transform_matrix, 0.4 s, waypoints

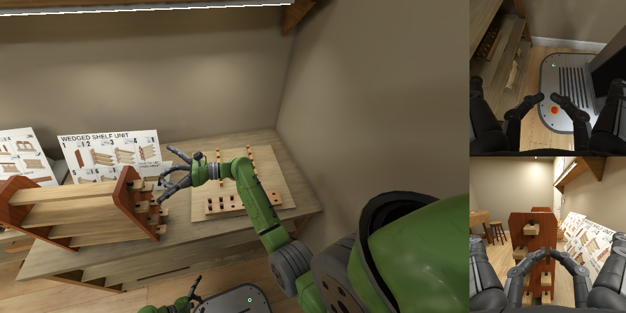R 501 92 1092, 20 98 3, 98 -20 3, 126, tips 19 -102 130, 18 101 130, -18 10 146, -18 -10 146. L 182 92 544, 0 -71 -71, -100 0 0, 126, tips 18 100 131, 18 -101 130, -18 -13 146, -18 12 146. Base. Head -18 48. Camera 106 -24 1555, 64 -21 -74, -31 -95 0
right matrix: -0.039 0.978 0.203 0.501 -0.024 -0.204 0.979 0.092 0.999 0.033 0.031 1.092; gripper: 0.126; thumb: 0.019 -0.102 0.130; index: 0.018 0.101 0.130; middle: -0.018 0.010 0.146; ring: -0.018 -0.010 0.146
left matrix: -0.001 -1.000 -0.001 0.182 -0.707 0.001 -0.707 0.092 0.707 0.000 -0.707 0.544; gripper: 0.126; thumb: 0.018 0.100 0.131; index: 0.018 -0.101 0.130; middle: -0.018 -0.013 0.146; ring: -0.018 0.012 0.146
base: 0.000 0.000 0.000
head: -0.315 0.836

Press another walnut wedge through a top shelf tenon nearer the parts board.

right matrix: -0.041 0.979 0.199 0.505 -0.072 -0.202 0.977 0.136 0.997 0.026 0.078 1.102; thumb: 0.019 -0.101 0.130; index: 0.018 0.101 0.131; middle: -0.018 -0.004 0.139; ring: -0.018 0.004 0.140
left thumb: 0.018 0.101 0.131; middle: -0.018 -0.014 0.146; ring: -0.018 0.013 0.146
